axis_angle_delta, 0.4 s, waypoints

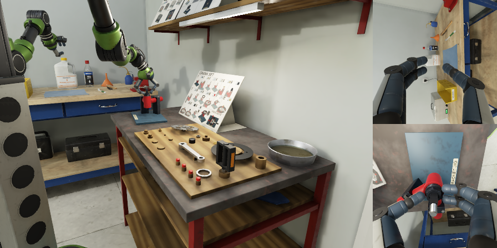R 666 -93 992, 0 0 -100, -67 74 0, 29, tips 0 -26 128, 12 20 130, -12 20 129. L 610 414 1241, 90 33 -30, -29 -10 -95, 30, tips 0 24 145, 12 -23 146, -12 -23 146. Base. Camera -504 -705 1223, 91 29 -30, 31 -95 1

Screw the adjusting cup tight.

right position: 0.1 0.0 -0.1; rotation: -0.02 0.04 -1.00 1.5; gripper: 2.1; thumb: 0.0 0.4 0.1; index: 0.0 -0.3 0.1; middle: 0.0 -0.3 0.1
left position: 0.1 0.0 0.0; rotation: 0.97 0.22 -0.02 0.1; gripper: 3.0; thumb: 0.0 0.0 0.0; index: 0.0 0.0 0.0; middle: 0.0 0.0 0.0
base: 0.0 0.0 0.0
